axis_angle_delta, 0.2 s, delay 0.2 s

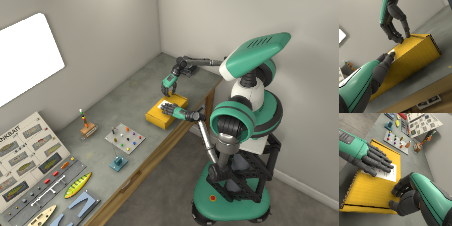R 517 -104 69, -1 -1 -100, 46 89 -2, 15, tips 15 31 124, 20 62 125, 4 62 125, -12 63 122, -28 65 109. L 432 4 -6, 45 -6 -89, -88 12 -45, 31, tips 55 -105 74, 27 -145 95, 4 -155 100, -17 -147 95, -40 -123 85. Base. Camera -87 992 1230, 34 -59 -73, -89 -46 -4

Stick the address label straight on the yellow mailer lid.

right position: 0.0 -0.1 -0.4; rotation: -0.57 0.80 -0.20 0.5; gripper: 1.7; thumb: 0.0 -0.1 0.0; index: 0.1 0.1 0.1; middle: 0.0 0.1 0.1; little: 0.0 -0.1 -0.1
left position: -5.5 0.7 -0.8; rotation: 0.27 0.96 -0.02 1.2; thumb: 0.1 0.1 0.1; index: 0.0 0.4 0.4; middle: 0.0 0.0 -0.3; ring: 0.0 0.3 0.3; little: 0.0 0.0 0.0
base: 0.0 0.0 0.0
